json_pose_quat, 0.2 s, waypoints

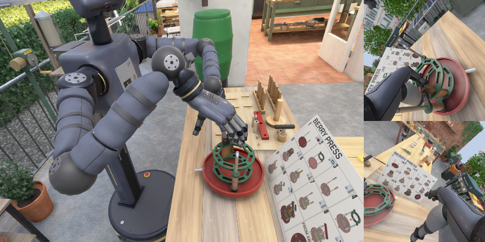R 538 -290 387, 0 0 -100, 100 0 0, 96, tips 15 -12 123, 21 106 124, 4 106 125, -13 107 122, -28 104 102. L 538 -55 166, 17 9 -98, -47 88 0, 5, tips 15 -35 125, 23 -56 125, 7 -54 125, -10 -43 56, -22 -42 51. Base. Camera 598 -703 745, -28 75 -59, 95 28 -10
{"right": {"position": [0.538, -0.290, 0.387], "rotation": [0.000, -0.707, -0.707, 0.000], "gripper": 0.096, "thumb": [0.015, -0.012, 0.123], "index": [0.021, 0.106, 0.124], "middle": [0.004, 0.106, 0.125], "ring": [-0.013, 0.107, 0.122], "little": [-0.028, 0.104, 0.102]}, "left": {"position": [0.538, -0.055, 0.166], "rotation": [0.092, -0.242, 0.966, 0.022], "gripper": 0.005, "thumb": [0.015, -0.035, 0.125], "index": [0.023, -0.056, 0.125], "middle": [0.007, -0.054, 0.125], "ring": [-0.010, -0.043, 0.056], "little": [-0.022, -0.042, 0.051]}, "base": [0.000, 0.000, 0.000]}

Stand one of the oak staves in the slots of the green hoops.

{"left": {"position": [0.537, -0.055, 0.160], "gripper": 0.000, "thumb": [0.015, -0.052, 0.118], "index": [0.022, -0.050, 0.123], "middle": [0.006, -0.045, 0.121], "ring": [-0.011, -0.042, 0.056], "little": [-0.022, -0.042, 0.050]}}
